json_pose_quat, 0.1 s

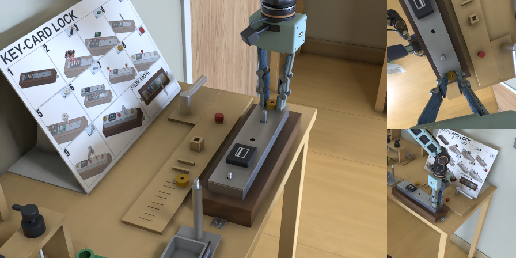R 342 -374 89, 0 0 -100, 95 -32 0, 24. Base. Camera 282 591 668, 19 -80 -56, -98 -21 -3
{"arm": {"position": [0.342, -0.374, 0.089], "rotation": [0.001, -0.812, -0.583, 0.000], "gripper": 0.024}, "base": [0.000, 0.000, 0.000]}

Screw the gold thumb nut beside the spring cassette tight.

{"arm": {"position": [0.343, -0.374, 0.089], "rotation": [0.001, -0.927, -0.374, 0.002], "gripper": 0.014}}
